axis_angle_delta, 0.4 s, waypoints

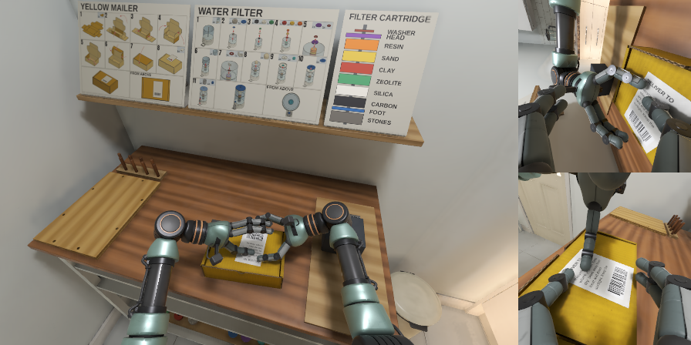R 520 0 956, -2 91 -42, 96 14 25, 89, tips 0 -53 145, 12 52 147, -12 53 147. L 489 3 1002, 9 -92 -38, -3 38 -93, 109, tips 0 63 146, 12 -63 147, -12 -63 147. Base. Head 0 41. Camera 135 0 1563, 75 0 -66, 0 -100 0

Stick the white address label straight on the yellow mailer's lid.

right position: -0.1 0.0 -0.3; rotation: -0.94 -0.27 -0.20 0.5; gripper: 9.4; thumb: 0.0 -0.4 0.0; index: 0.0 0.0 0.0; middle: 0.0 0.0 0.0
left position: -0.6 0.2 -0.4; rotation: -0.60 0.67 -0.44 0.8; gripper: 12.0; thumb: 0.0 1.1 -0.2; index: 0.0 0.0 0.0; middle: 0.0 0.0 0.0
base: 0.0 0.0 0.0
head: 0.5 0.2
